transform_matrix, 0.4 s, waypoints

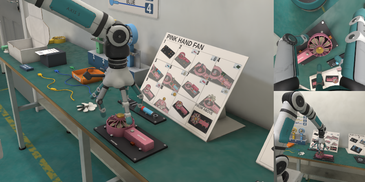R 530 -161 90, 0 -1 -100, 100 6 -1, 102, tips 0 -59 147, 112 -36 130, 35 48 147, -35 48 147, -108 -35 134. Base. Camera 83 -938 545, 51 76 -40, 83 -56 0
matrix: -0.059 0.998 -0.005 0.530 0.998 0.059 -0.006 -0.161 -0.006 -0.005 -1.000 0.090; gripper: 0.102; thumb: 0.000 -0.059 0.147; index: 0.112 -0.036 0.130; middle: 0.035 0.048 0.147; ring: -0.035 0.048 0.147; little: -0.108 -0.035 0.134
base: 0.000 0.000 0.000

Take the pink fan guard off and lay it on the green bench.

matrix: -0.054 0.999 -0.001 0.531 0.999 0.054 0.000 -0.162 0.000 -0.001 -1.000 0.041; index: 0.114 -0.037 0.128; little: -0.112 -0.036 0.130
